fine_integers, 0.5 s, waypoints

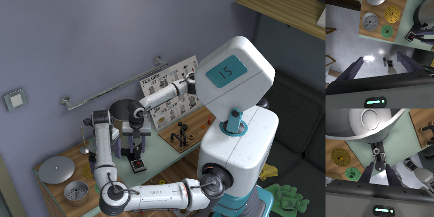R 512 -18 129, 1 0 -100, -86 -52 -1, 45. L 478 240 291, 0 0 -100, 0 -100 0, 128. Base. Camera -160 923 1384, 37 -66 -65, -86 -51 1
51224,-1833,12931,-27319,15409,-58,4503,47805,23999,29099,31411,8,14,12800,0,0,0

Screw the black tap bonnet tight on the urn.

51221,-1838,12978,-28000,14119,-53,2403,47806,24000,29097,31412,8,13,12800,0,-3,-2
